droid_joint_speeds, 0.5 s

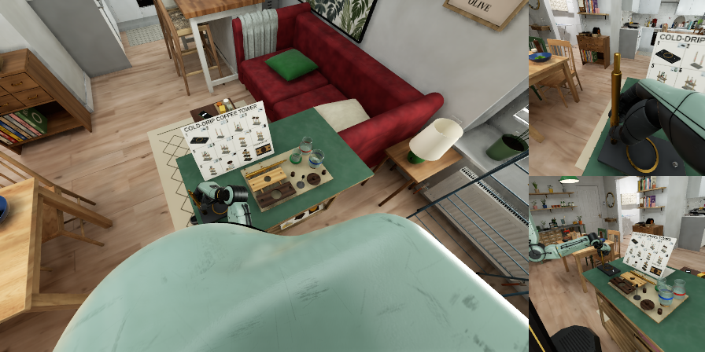R joints 25 -7 106 38 -70 -9, 522 -20 126, 8 53 -85, 99 -15 0, 14, tips 15 39 148, 32 71 150, 8 73 151, -13 52 68. Torso joints 839. Camera 83 -40 953, 40 -30 -86, -60 -80 0

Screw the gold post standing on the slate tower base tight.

[0.00, 0.00, 0.00, 0.00, 0.00, 0.00, 0.70, 0.008, -0.027, -0.001, -0.001, 0.025, -0.001, 0.000, 0.019, -0.002, 0.000, -0.005, 0.017, 0.000]
